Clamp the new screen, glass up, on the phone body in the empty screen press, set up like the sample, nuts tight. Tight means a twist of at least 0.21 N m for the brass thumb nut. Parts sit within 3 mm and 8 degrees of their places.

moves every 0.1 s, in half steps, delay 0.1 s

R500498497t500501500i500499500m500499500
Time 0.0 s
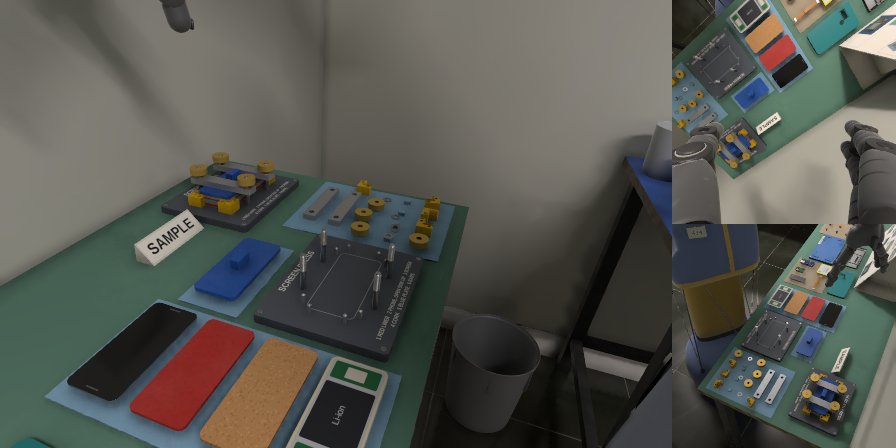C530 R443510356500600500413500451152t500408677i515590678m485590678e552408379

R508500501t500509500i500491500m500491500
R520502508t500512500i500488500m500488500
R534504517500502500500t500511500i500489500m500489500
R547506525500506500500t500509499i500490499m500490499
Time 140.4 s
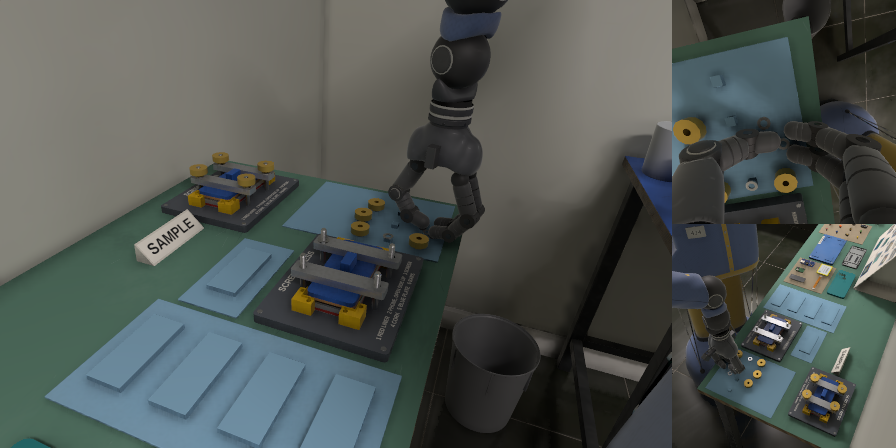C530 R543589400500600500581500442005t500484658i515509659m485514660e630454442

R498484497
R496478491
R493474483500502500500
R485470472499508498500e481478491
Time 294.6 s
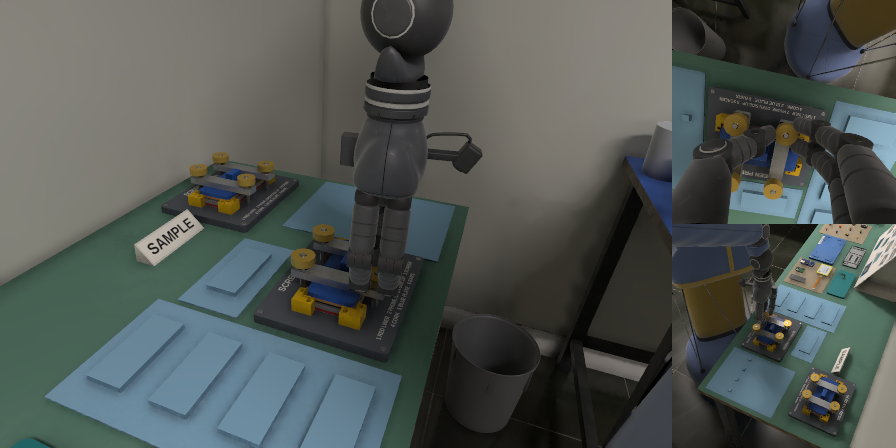C530 R517573349500600501462500407019t500478677i515520678m485520678e577434420

R499498496500594500500
R499498496500594500500
R499498496499596498500e504514509
R499498496500596500500
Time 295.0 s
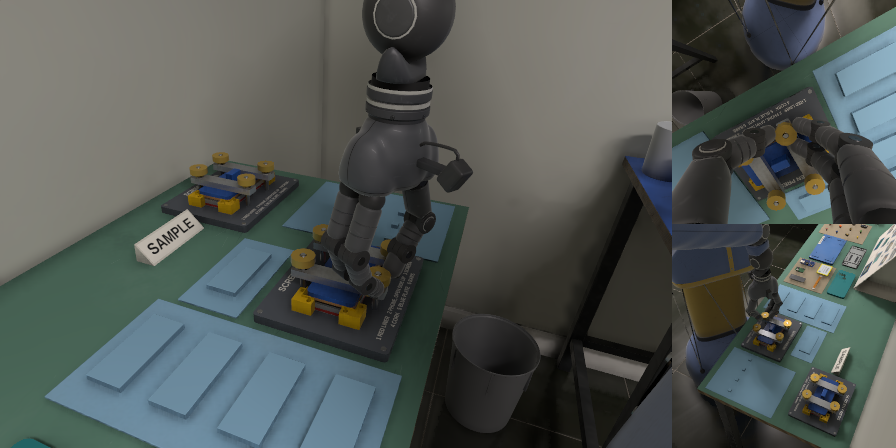C530 R517573349500600500416500446019t500478677i515520678m485519678e578436422

R498498494500592500500
R498498494500584500500e504512509
R499498496500570500500
R499498496500540500500
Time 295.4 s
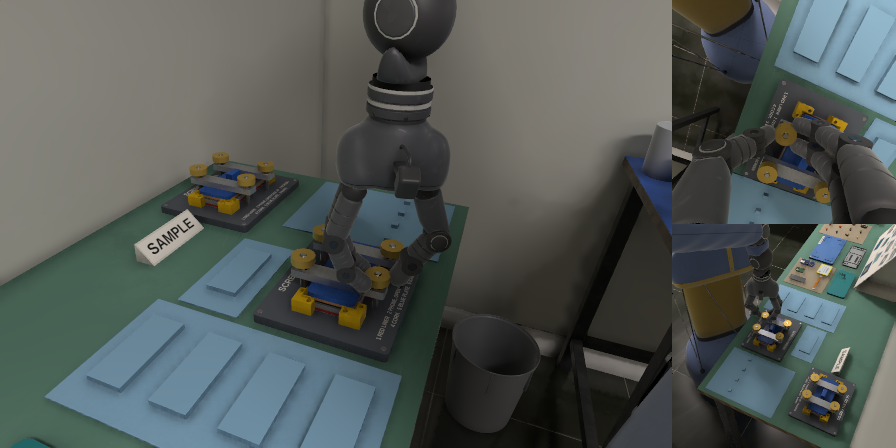C530 R517573349500600500401500513019t500478677i515520678m485519678e578439423

hold
hold
Rt500512496
R498498497500498500500t500506499i500496499m500496499
R498498497500494500500t500499500i500501500m500501500
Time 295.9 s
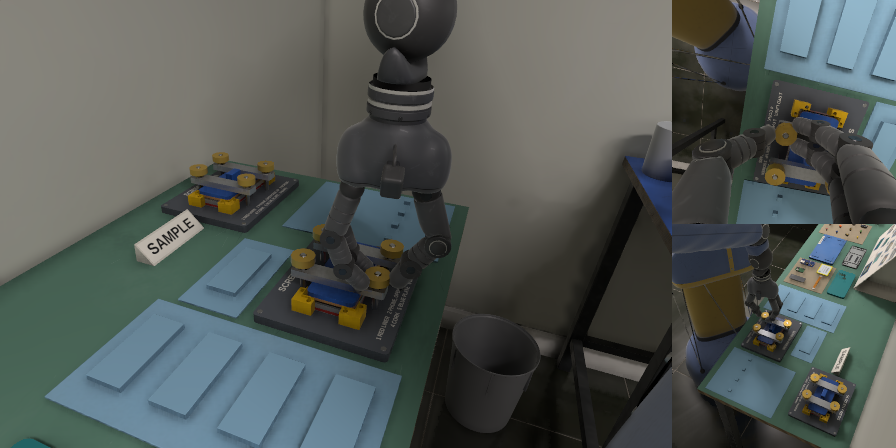C530 R517573349500600500402500519019t500478677i515520678m485519678e578439423

R498498497500490500500t500499500i500502500m500502500
R499498496500484500500t500497500i500503500m500503500
R500498497500464500500t500497500i500503500m500503500e503494498
R500498500500442500500i500502500m500503500
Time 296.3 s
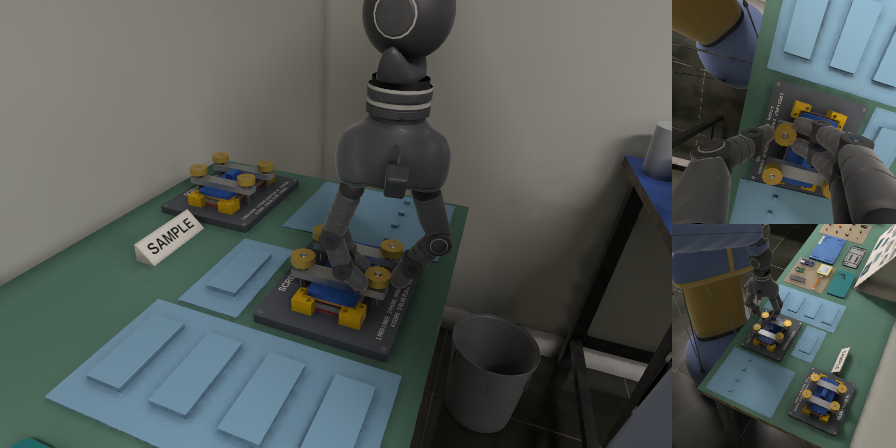C530 R517573348500600500400500509024t500475677i515522678m485522678e578438423

R498498501500420500500m500503500
R500498500500408500500t500500499i500501500e503492498
R499498498501404502500
R499498498501404502500e501490494
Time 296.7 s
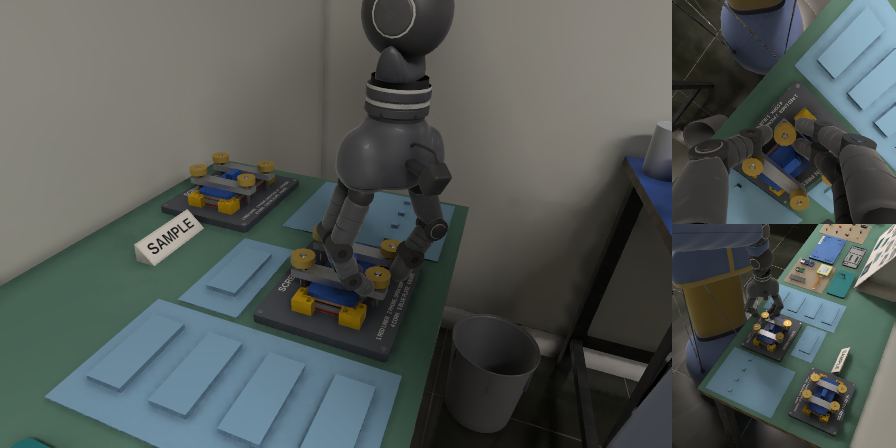C530 R517573349500600500413500451028t500474677i515524678m485525678e578436422

R497498500500402500500
R497498500500402500500e503488493
R497498500500402500500
R498498497501404502500
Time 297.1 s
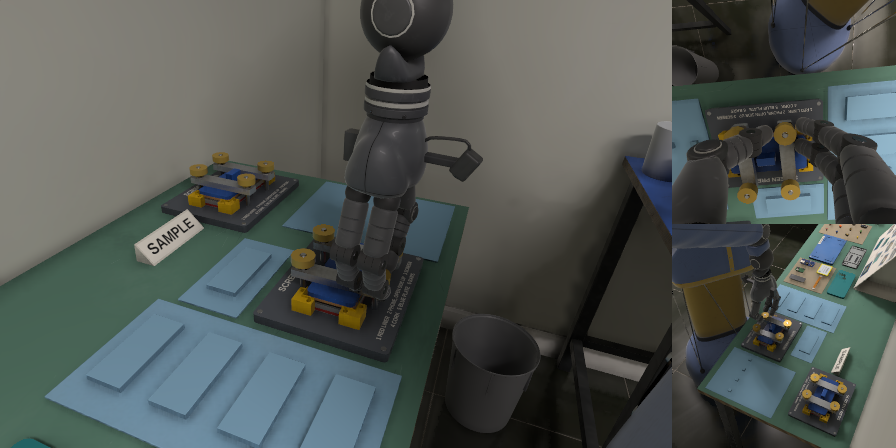C530 R517573349500600500468500405028t500474676i515525678m485525678e578433420

R498498497501404502500e499492496
R498498497500402500500
R498498497500402500500e500488493
R498498497500402500500
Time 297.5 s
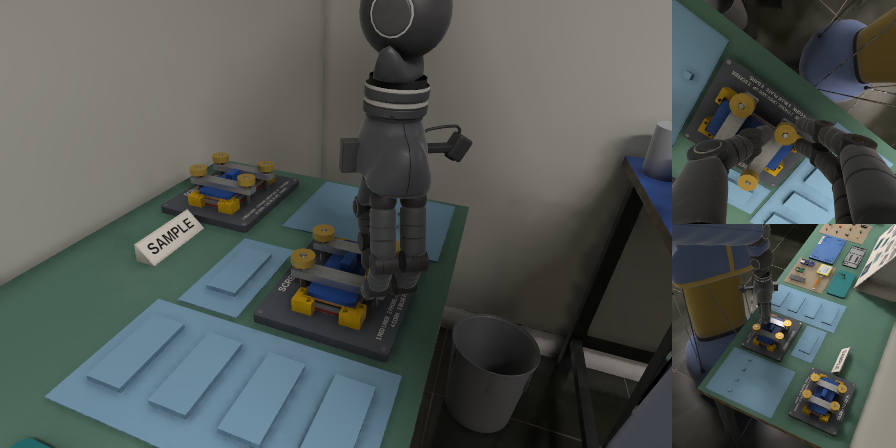C530 R516573349500600500530500404028t500474676i515525678m485525678e577432419

R498498497501404502500e501488492
R498500497501404502500
R499498496500402500500e500490493
R499498496500402500500
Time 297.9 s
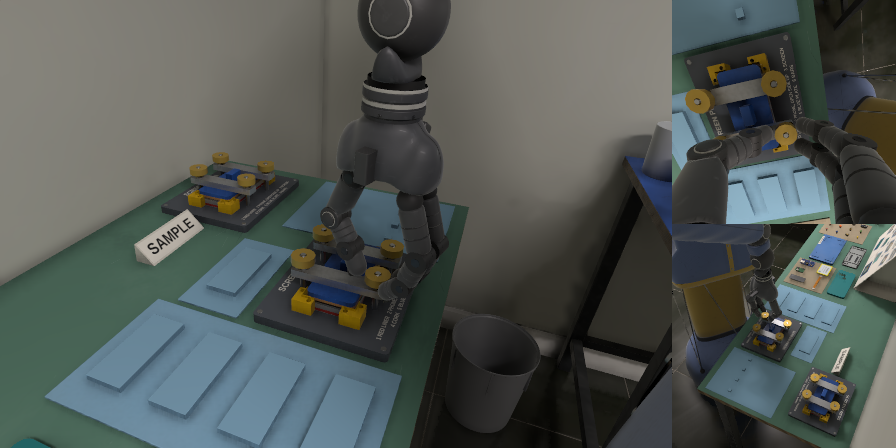C530 R516573349500600500590500456029t500474676i515525678m485525678e577428416

R499498496500402500500e500488493
R499498496500402500500
R499498496500404500500e501490494
R499498496500404500500
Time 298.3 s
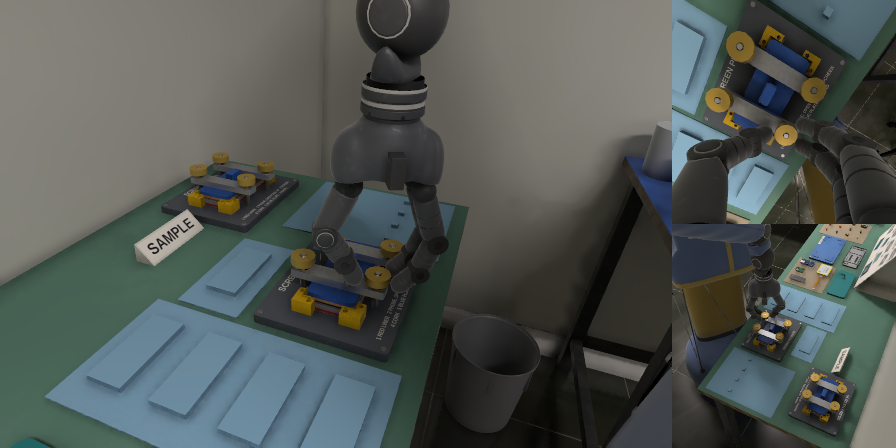C530 R516573348500600500596500527029t500474676i515525678m485525678e576426414

R500498497501404502500e503488493
R502498496500402503500
R502498496500402500500e504488495
R500498497500402500500
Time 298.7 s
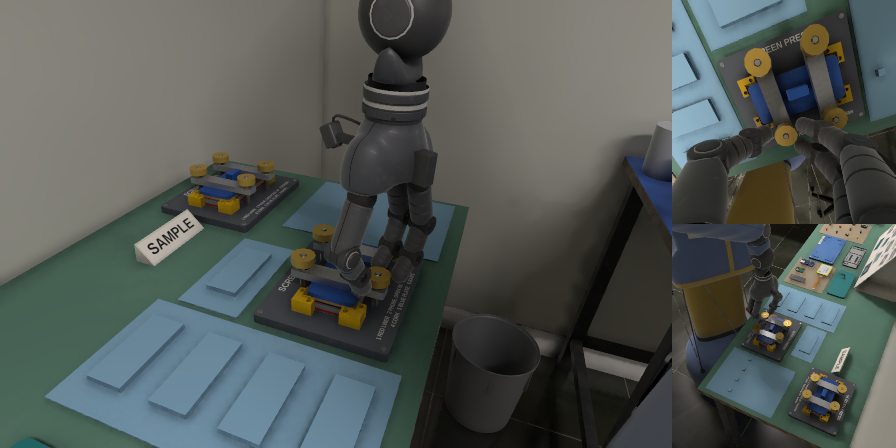C530 R516573348500600500555500584029t500474676i515525678m485525678e576423412

R499498496500404500500e500488493
R500498497500404500500
R502498499500402500500e503488493
R502498499500402500500
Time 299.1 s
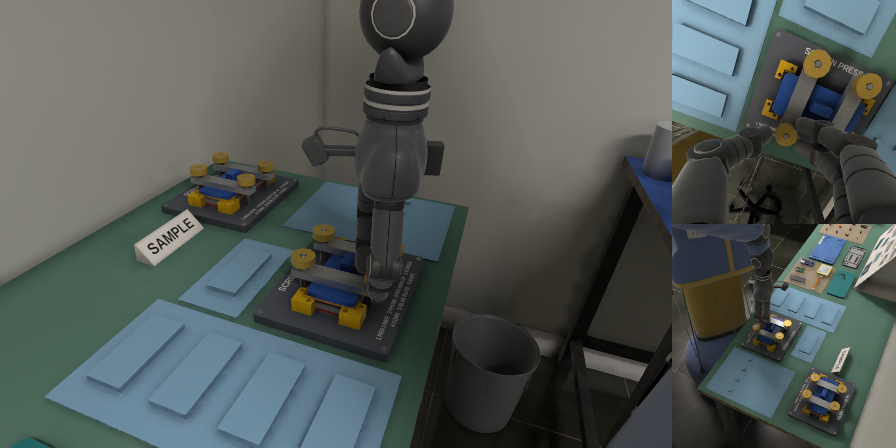C530 R516573348500600500486500599029t500474676i515525678m485525678e576420410

R502498499500406500500
R502498499500416500500e501492494
R500498497500434500500
R500498497500464500500
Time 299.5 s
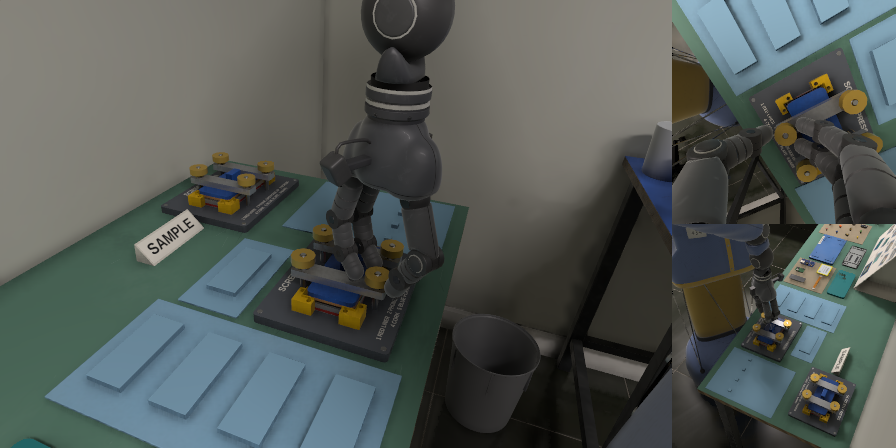C530 R517573348500600500429500570029t500474676i515525678m485525678e575418408

hold
R499498498
hold
Rt500504500i500495500m500494499
